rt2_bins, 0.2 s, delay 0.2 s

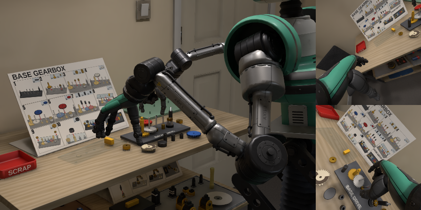R 532 38 105, 0 1 -100, 97 26 0, 41, tips 15 8 125, 15 86 125, 6 43 75, -10 40 66, -21 39 59. L 315 457 174, 0 0 -100, -100 0 0, 96, tips 15 12 123, 21 -106 124, 4 -106 125, -13 -107 122, -28 -104 102. Base. Camera -413 1284 580, 57 -77 -28, -80 -59 0

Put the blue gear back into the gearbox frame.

0 99 107 128 127 128 135 145 128 128 128 128 128 128 128 128 128 128 128 128 128 128 128 128 128 128 128 128 128 0 128 128 128 128 128 128 128 128 128 128 128 128 128 128 128 128 128 128
